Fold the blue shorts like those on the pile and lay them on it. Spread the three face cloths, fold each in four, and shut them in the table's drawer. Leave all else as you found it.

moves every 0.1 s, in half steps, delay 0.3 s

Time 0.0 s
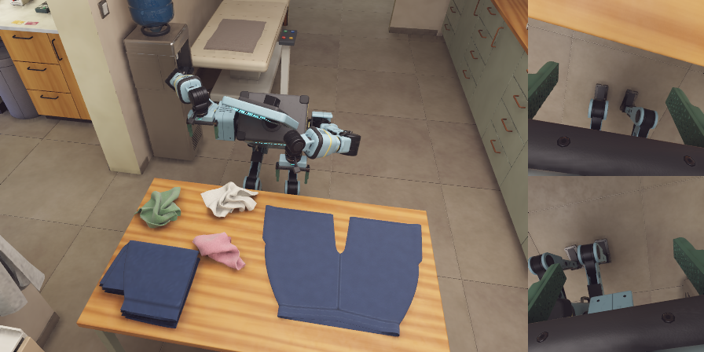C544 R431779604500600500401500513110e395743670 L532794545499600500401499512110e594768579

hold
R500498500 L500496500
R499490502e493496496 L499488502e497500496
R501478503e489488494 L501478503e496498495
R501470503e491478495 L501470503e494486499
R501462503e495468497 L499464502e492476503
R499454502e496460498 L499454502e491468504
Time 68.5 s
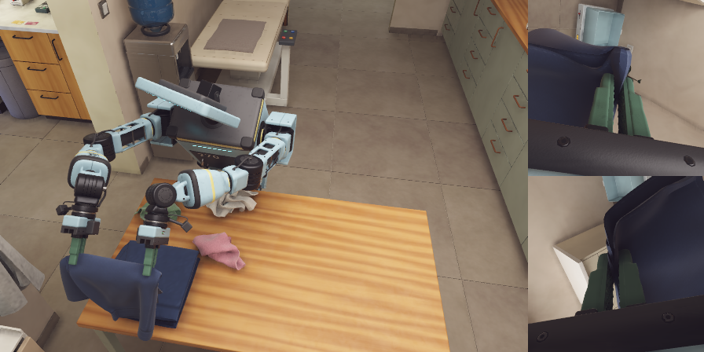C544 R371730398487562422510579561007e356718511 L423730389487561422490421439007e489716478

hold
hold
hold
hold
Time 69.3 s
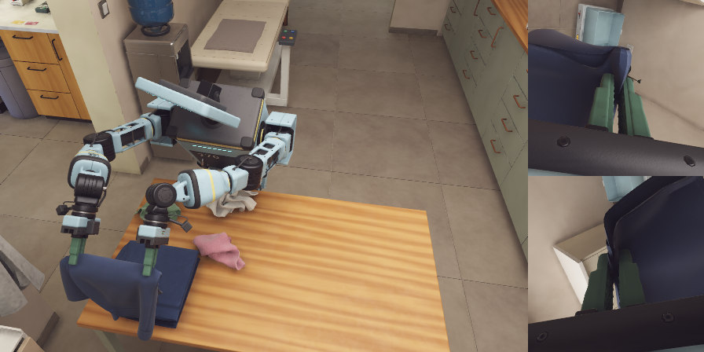C544 R371730398487562422510579561007e356718511 L423730389487561422490421439007e489716478

R499500502 L502500501
R500506504 L502506505
R501514512 L502514510
R502524517 L502524517
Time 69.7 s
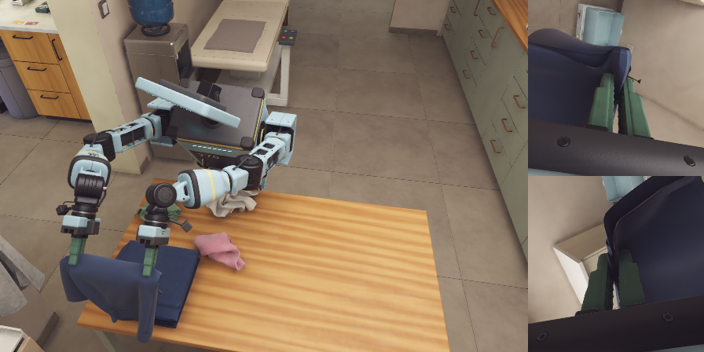C544 R371730398487562422510579561007e356718511 L423730389487561422490421439007e489716478

R502530521 L502532521
R503534524 L504534522
R503536524 L503534524
R501534523 L503534524
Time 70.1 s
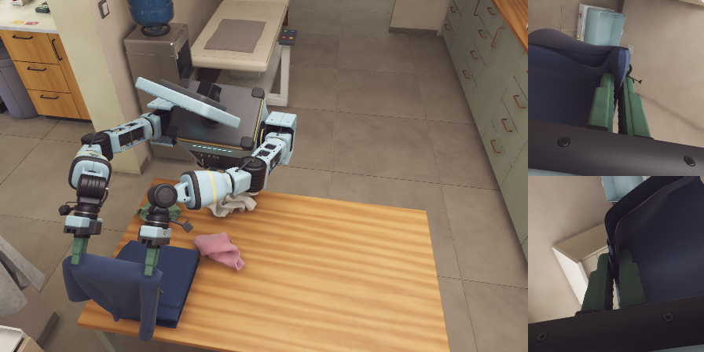C544 R371732400487562422510579561007e353720513 L424732391487561422490421440007e493718477

R502532526 L503534524
R504532527e475506518 L505532525
R504534527 L504532527
R504532527 L504532527
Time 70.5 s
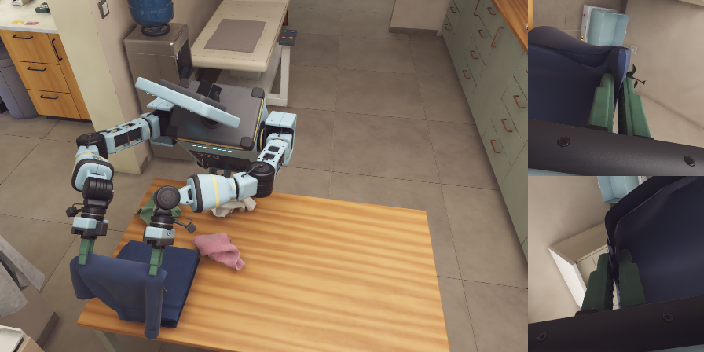C544 R372741405487562422510579561007e346723516 L424741397487561422490421440007e499721474

R503532529 L504534527
R504530527 L507530526
R504532527 L506530528
R503532529 L506532528
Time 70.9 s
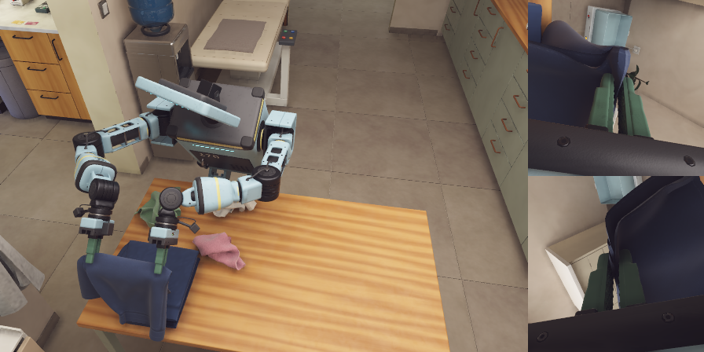C544 R372747411487562422510579561007e341725520 L425747402486561422490421439007e504723472

R503530529 L504532527
R503530529 L504532527
R504532527 L504532527
R504532527 L506530528
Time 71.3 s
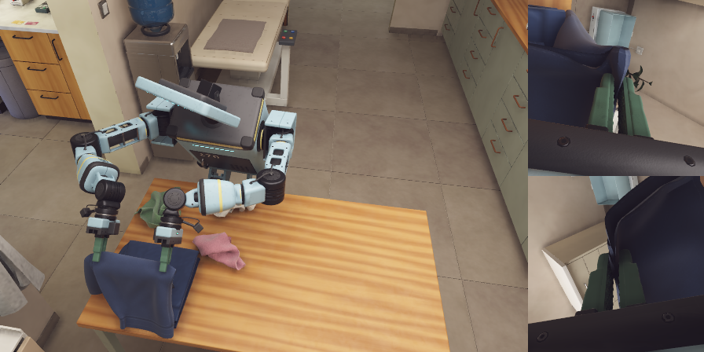C544 R374755418487562422510579561007e337728524 L426755409486561422490421439007e508726471

R503530529 L505532530
R503530529 L503532529
R503532529 L506530528
R505530530499502502500 L506530528
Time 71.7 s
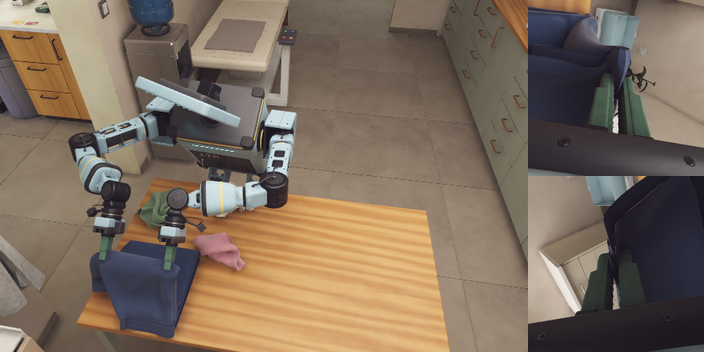C544 R374761423487562422510579561007e333732527 L427761414486562422490421439007e511729470

R504530531 L505530530
R504530531e488508514 L505530530
R504530531e487506516 L504528531
R505526530 L504528531
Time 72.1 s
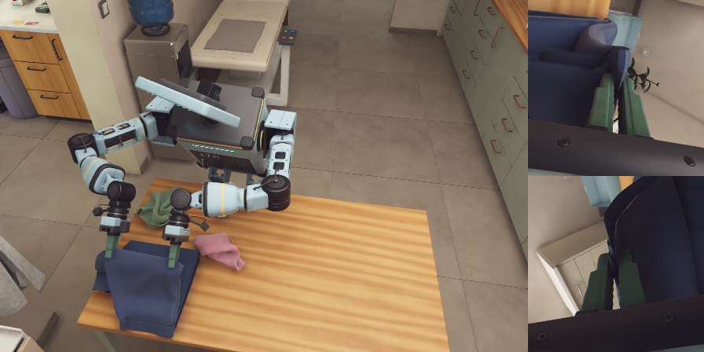C544 R376769430487561422510579561007e330735530 L428769421486562422490421439007e512732470

R504528531 L506528532498498499500
R503528533 L506528532
R503526533 L506528532
R505526534 L506526532
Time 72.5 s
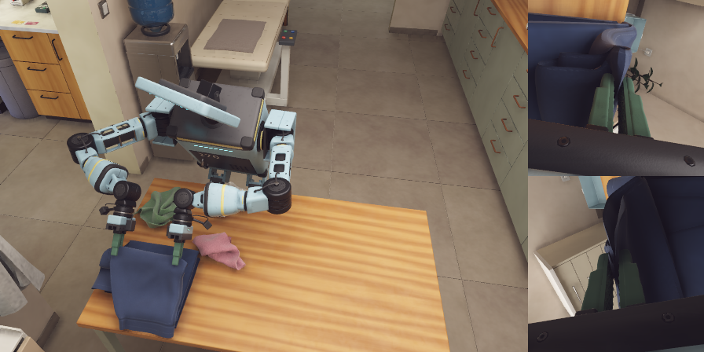C544 R377775437487561422510579560007e328737533 L429776428486562423490421439007e513735469

R505526534 L506524532500500500500
R505524534 L505524534
R504522536 L506522537
R506520537 L505520539
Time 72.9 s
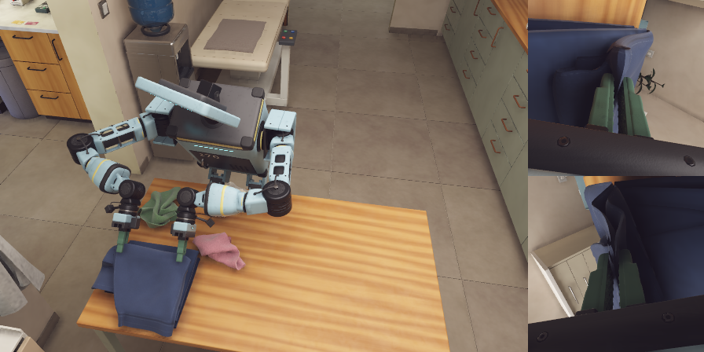C544 R378781445487561422510579560007e325740536 L431782436487561422490421440007e513738469

R506518537 L506518537
R505514530 L505512530
R502508521e496496507 L504508522
R501504512e498496504 L503504513
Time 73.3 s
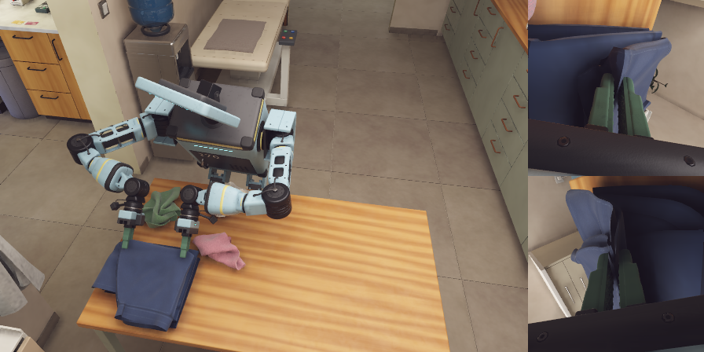C544 R379786452487561422511579560007e323743540 L432786443487561422490421440007e513741469

hold
L500500500
hold
hold
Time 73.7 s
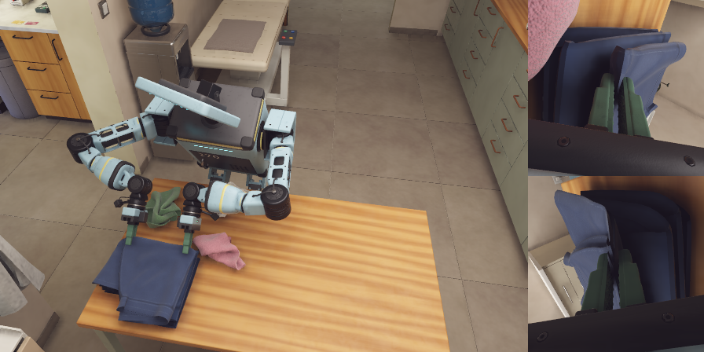C544 R380789458487561422511579560007e322744542 L433788449487561422490421439007e512743469

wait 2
R501500503 L503502504
R503502506 L505504507
R505506512 L506506510
R507506513 L508506511
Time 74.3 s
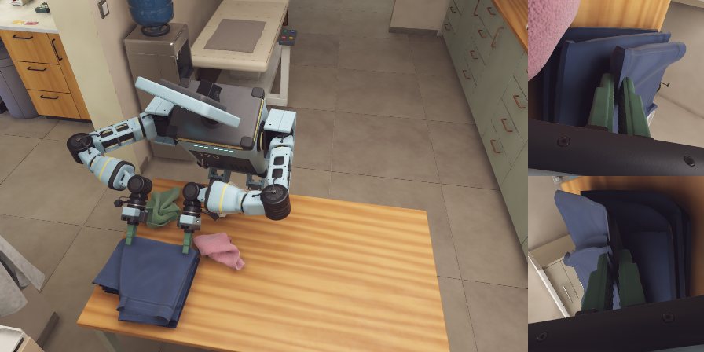C544 R380789458487562422511579561007e322744542 L433788449487561422490421439007e512743469

R508506511 L508506511
R505504507 L507504508
R502502505
hold
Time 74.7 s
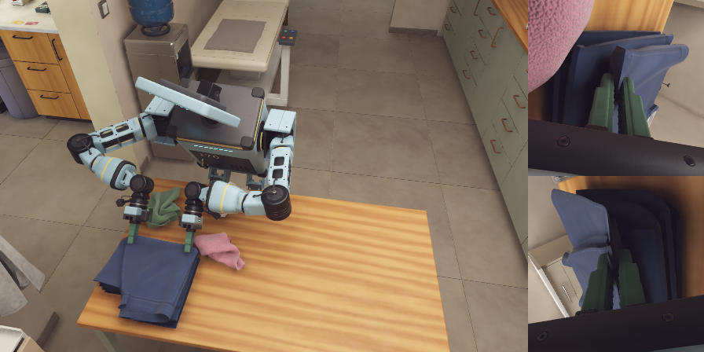C544 R381789460487561422511579560007e322745542 L434790451487561422490421439007e513743469

hold
hold
R500500500500500500506
hold
R500500500500500500510 L501500503500500500507e496488500
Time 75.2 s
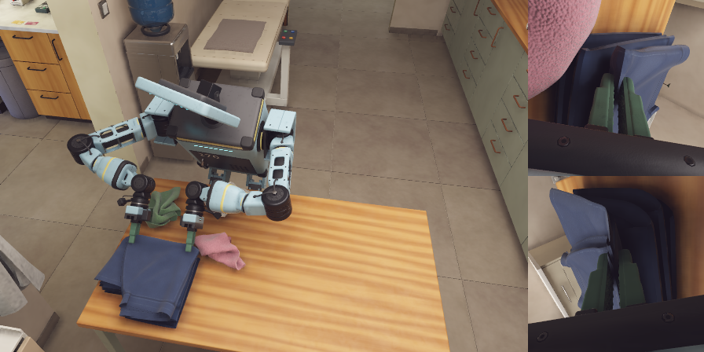C544 R382790461487561422511579561007e323745542 L434790452487561422490421439007e513744469

R501498503500500500505 Le496482500
R500496504500500500504 L500496504500500500509
R500496504 L499496506
R501498507502498501512 L501498507500500500508
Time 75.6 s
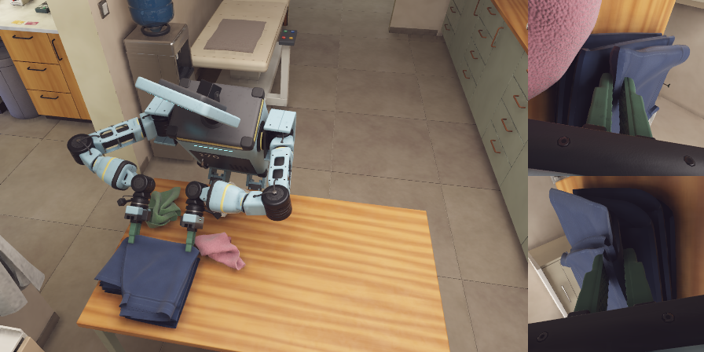C544 R382790461487562422511579561018e322745542 L435790452487562422490421439014e513743469

R502498510 L502498510503500499500
R503496520505500498505 L502494519507500499505
R505492534511500497500 L503490533512500499500e495482502
R506486541514500498504 L504486540514500498504e492474503
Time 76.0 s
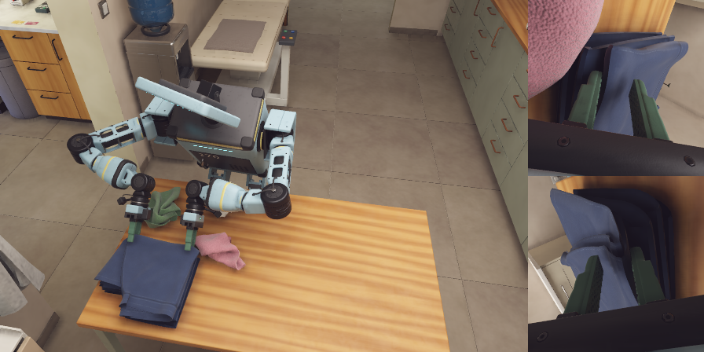C544 R382789462487562422511579561029e322745542 L435790453487562422490421439029e513741469

R504482540516500499500 L504484540515500497500e496480500
R505480534517500498503 L505482534515500497503
R504476527518500496500 L504476527517500498500
R503472520518500496503e502468501 L502470521520500497503
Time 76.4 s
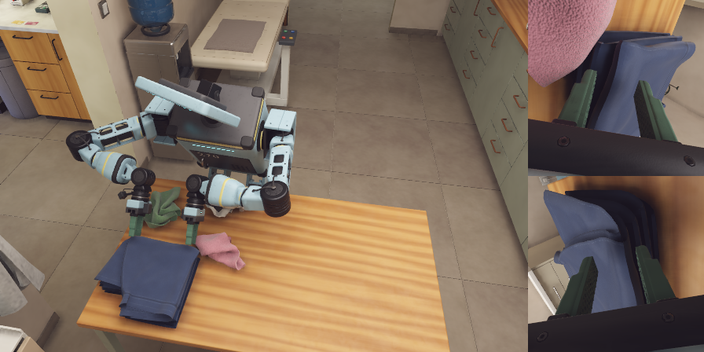C544 R382787469488567427511574566040e321742544 L435787459487567427489426433040e512738469

R502468517520500497500e504464497 L503468520520500497500e503472504
R502462517519500498500 L503464515518498496503e503464504
R502460514519500498500 L503460513518500496500
R502462510517500498504 L499460511517500498500
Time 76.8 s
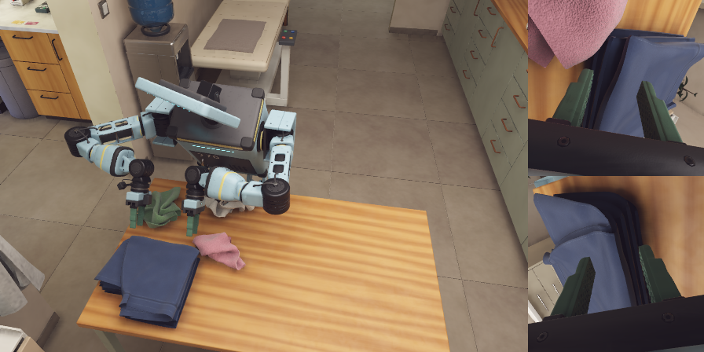C544 R383782475490577436513564576046e320737545 L436782466489577437487436424046e512735469

R502470505513500497500e505490496 L501470507514500498500e504474505
R501478503508500497500e504490497 L500478504e505476503
L499490502503500499500e504486502
Le500496500
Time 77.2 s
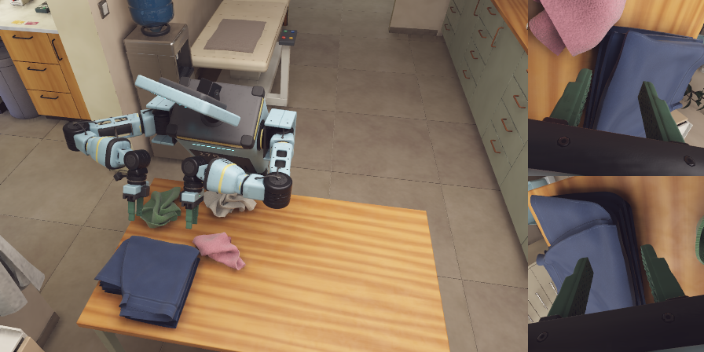C544 R384774478491585448514553584050e321730545 L437774469491585448486447416049e513729470

hold
hold
hold
hold
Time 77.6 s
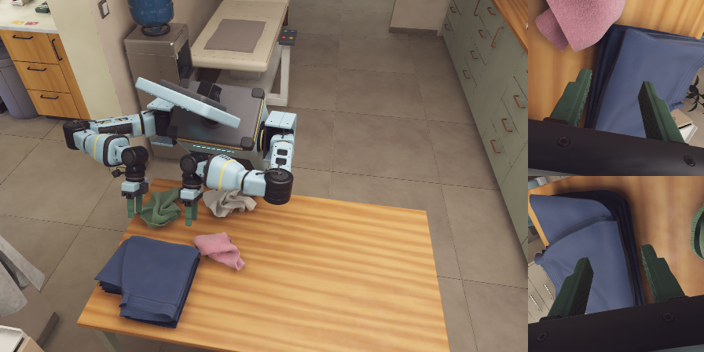C544 R384771478492587451514550586050e322729544 L437771469492587451485450415049e513725471

R513498505 L513498496501494503500
R531500509497502501500 L527496491504486505500
R551500515495502502500 L541494485510480507500
R562502519495502502497 L551492484511476510500
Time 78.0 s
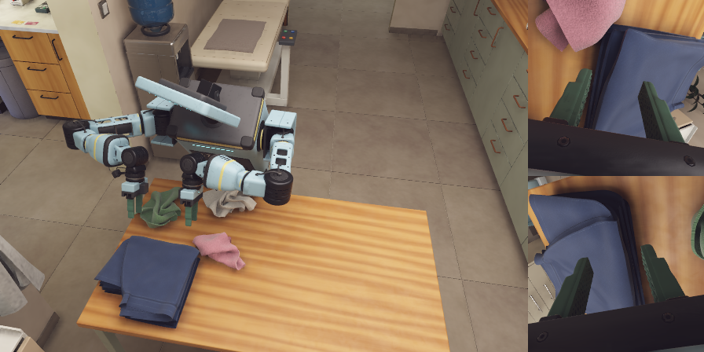C544 R384771478492587451514550586050e322729544 L437771469492587451485450415049e513725471

R566502521496504500500 L556494484511472510500
R564504520497504501500 L554496483511472510500
R562504519497502501500 L552494482511472510500
R562504516495502502500 L551496484511472510500
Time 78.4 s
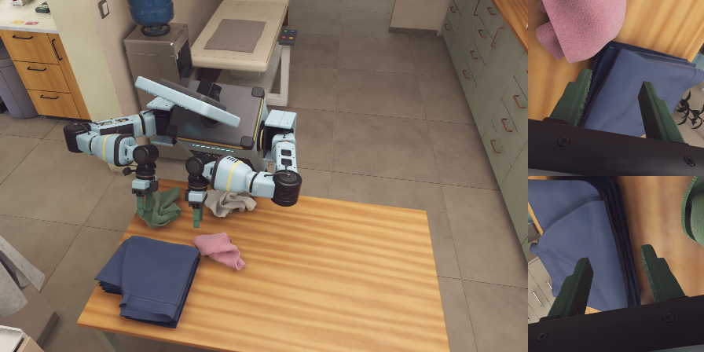C544 R394771481491585448515553584050e327727537 L445770467494589455500455411049e522727470

R561506513495502502500e554486447 L550498485511472510500
R557508511496502500500e558484453 L549498485511474510500
R554506508496504500497e557490455 L547498484511474510500e551502511
R554506505496504500500 L544500484511472510500
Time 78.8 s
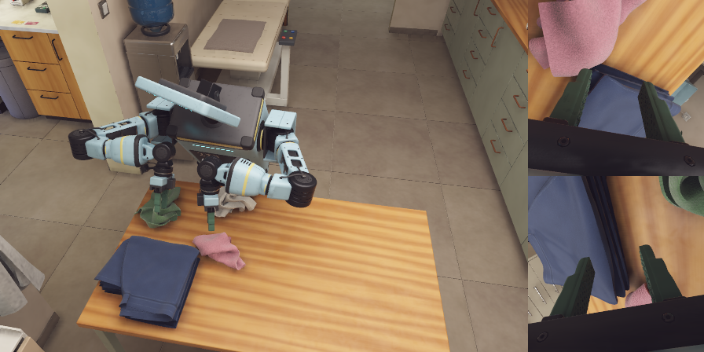C544 R408772485489583446517555582047e337725524 L457769463496592461523463410049e534729471

R550506503497502501500 L544500484510470507500
R549506501497502501500e559484469 L544502484511472506500
R547508500497504501500e560470475 L544502484509472505500
R547510500497504501500e559478477 L543504486510470503500
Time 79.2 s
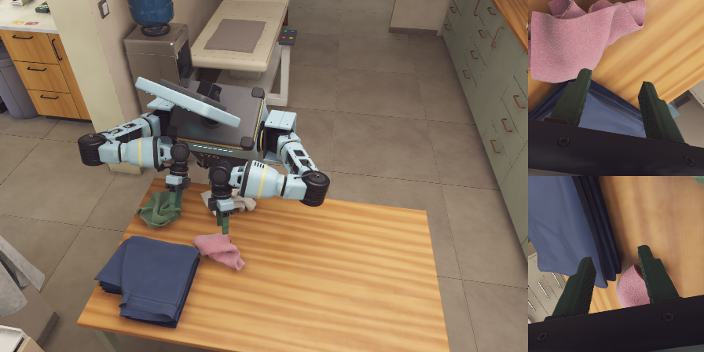C544 R420773487487581443518558579044e350723514 L467768459496595468544473414049e544730474

R546512499497502501500e558490478 L541506485510470503500
R544510498496502500500 L540508484509470505500
R544512498496502500500e557490485 L540508484509470505500
R546514499497504501500e562478489 L539508486510470503500
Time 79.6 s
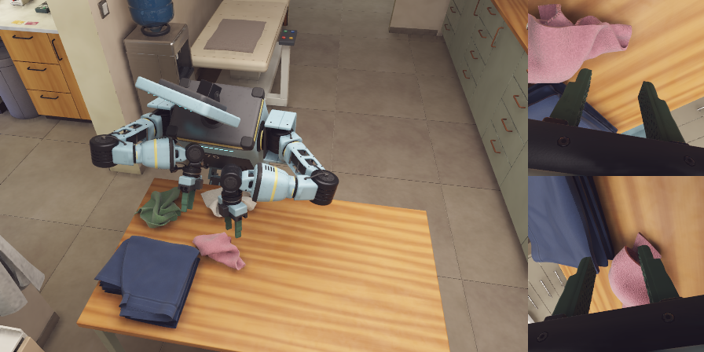C544 R431775487485580442520560577044e364719508 L477769456499597475563481425049e552732476

R543514500497504501500e559486490 L538508488510472503500
R541514499497502501500 L536510487510472503500
R539516498497502501500 L534512486507470504500
R538518497497504501500 L534516486510470503500
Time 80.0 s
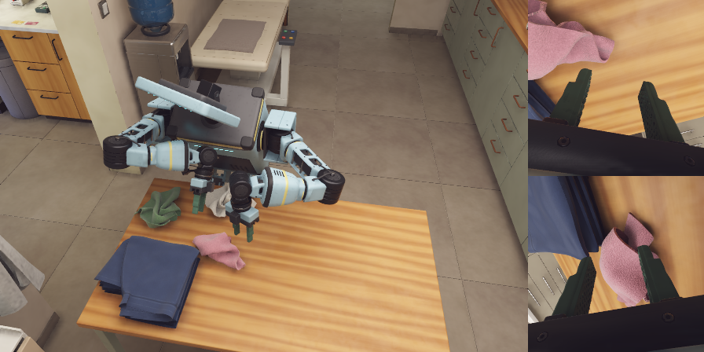C544 R439778487484578440521562575044e377716504 L484771453501598481578487438049e557734479

R538518497497504501500 L534516486510470503500
R536518496497502501500 L534516486509470505500
R535520498496502500500 L531516487509472505500
R533520497496502500500 L529516488510472503500
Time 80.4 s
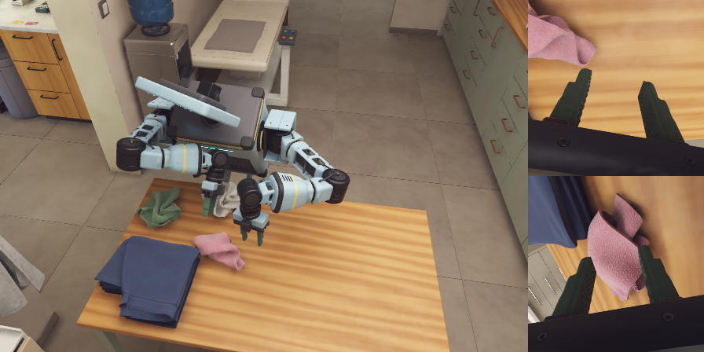C544 R448781487481577439522564573044e388718502 L492773450502599489590493456049e562736481

R526516498497502501500 L522514489508476502500
R517512498e520520497 L515510492504484502500
R507506499e508516497 L508506497502492501500
Re501510498
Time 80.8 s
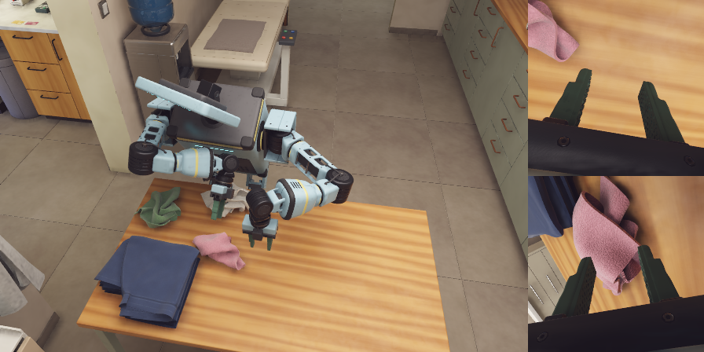C544 R457786486479575437524567571044e398721500 L500777447501600498598499480049e566738484

hold
L498500499
R500502500
R501510498
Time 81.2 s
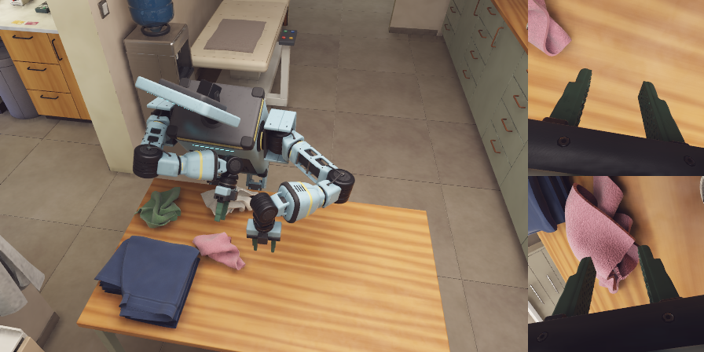C544 R459787485478574437524567570044e400724500 L502778446500600500599500488049e567738485

R501520498
R502528496500502500500
R500534496
R499532493
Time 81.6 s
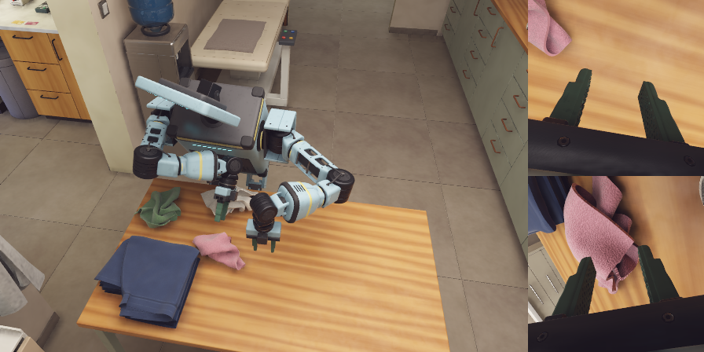C544 R459788485479574437524567570044e400725500 L502778446500600500599500488049e567738484

R498526490
R497522485
R496518482
R493514474
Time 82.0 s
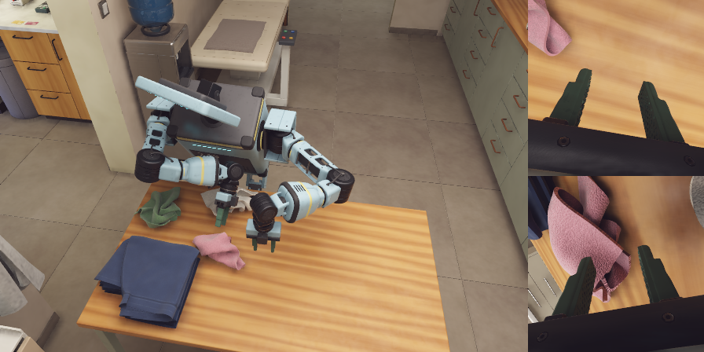C544 R459795484478574437524567570044e401728499 L502778446500600500599500488049e567738484

R490512468
R491506470
R493502478
R495500488
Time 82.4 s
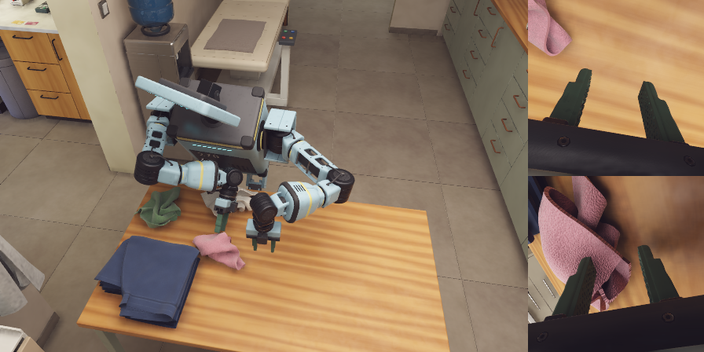C544 R459799481478574437524567570044e400730499 L502778446500600500599500488049e567738484

hold
hold
hold
R500500500500500500493
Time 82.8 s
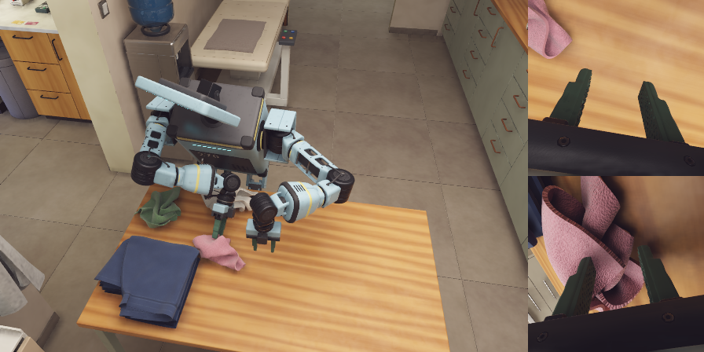C544 R457800475478574437524567570044e398731499 L502778446500600500599500488049e567738484

hold
hold
hold
hold
hold
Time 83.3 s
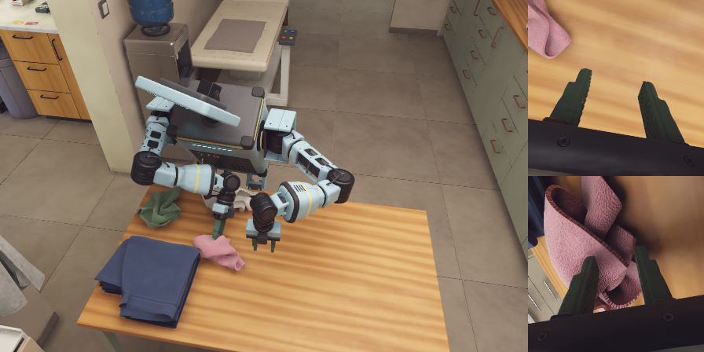C544 R457800475478574437524567570037e398731499 L502778446500600500599500488049e567738484

hold
hold
hold
hold
hold
hold
hold
hold
hold
hold
hold
hold
hold
hold
R500500500500500500492
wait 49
R500500500500500500491
hold
hold
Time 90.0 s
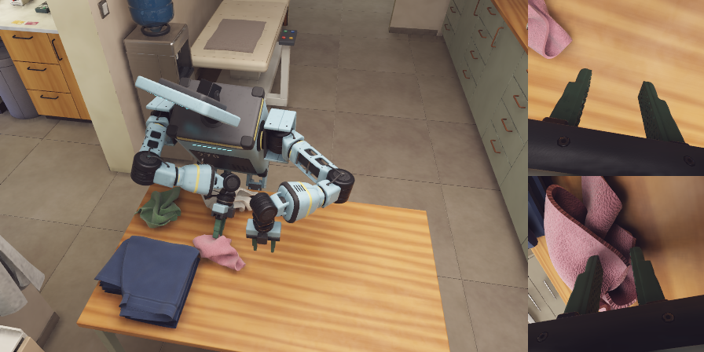C544 R457800475478574437524567570029e398731499 L502778446500600500599500488049e567738484

hold
R500500500500500500492
hold
hold
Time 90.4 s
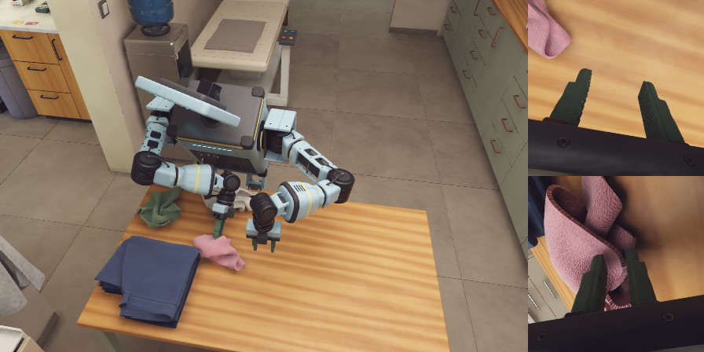C544 R457800475478574437524567570020e398731499 L502778446500600500599500488049e567738484

hold
R500500500500500500494
R500500500500500500494
hold
hold
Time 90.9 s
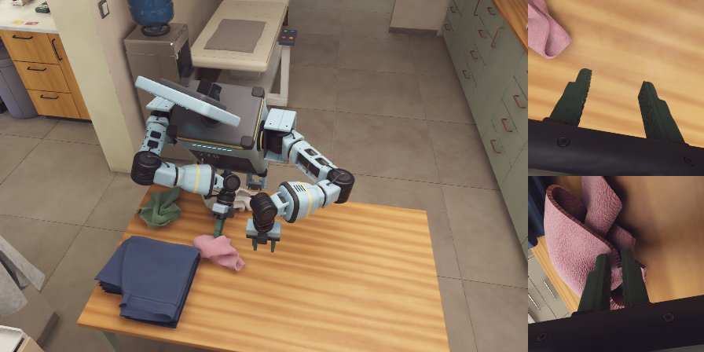C544 R457800475478574437524567570005e398731499 L502778446500600500599500488049e567738484

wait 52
R500490500
R499480502
R496468503
R492458503
R489456503
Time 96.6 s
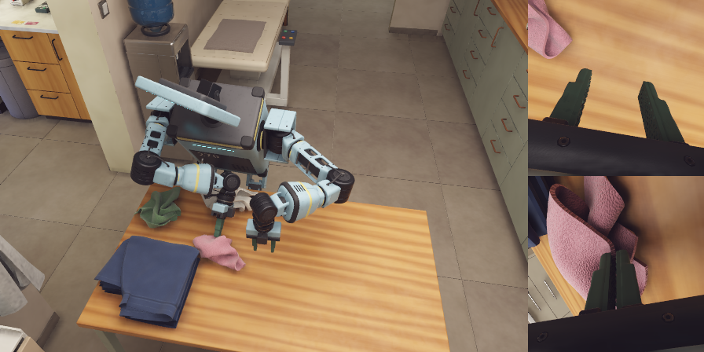C544 R457798475478574437524567570003e398730499 L502778446500600500599500488049e567738484

R489456503
R487458503
R487458500e480468508
R486460502503498499495
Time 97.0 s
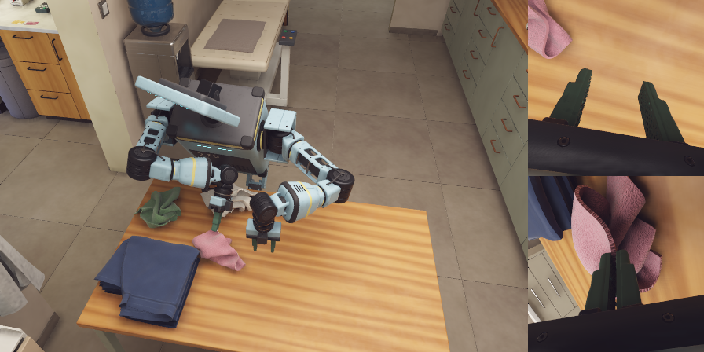C544 R455790476478574437524567570003e395725499 L502778446500600500599500488049e567738484

R484460501
R482460500504498497500
R479464501505496498500
R476464499505498498500
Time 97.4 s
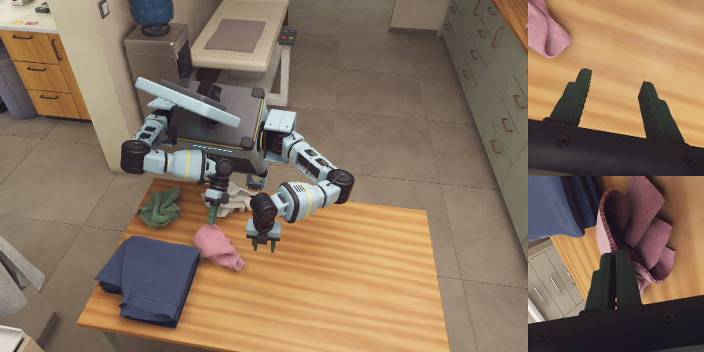C544 R452780476479575437524566571002e390719501 L502778446500600500599500488049e567739484

R476464499504498500500
R479472498504498500500
R485480499
R491490500
